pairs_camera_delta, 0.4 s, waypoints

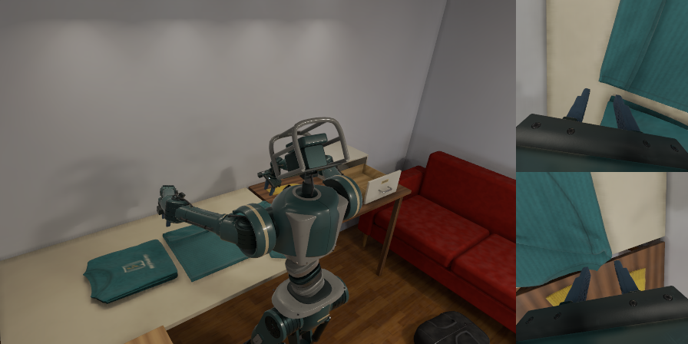R 62 108 2046, -21 73 65, -52 -64 57, 44. L -453 239 1743, -22 71 67, 52 66 -54, 44. Base. Camera 1944, 5 -89 -46

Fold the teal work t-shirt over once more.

R: position x=+54 y=+84 z=-113 rotation rx=-6.9 ry=+1.9 rz=-4.3 | L: position x=+61 y=+61 z=-68 rotation rx=-4.9 ry=+1.1 rz=-2.9 | base forward=+0 left=+0 turn_left=+0.0
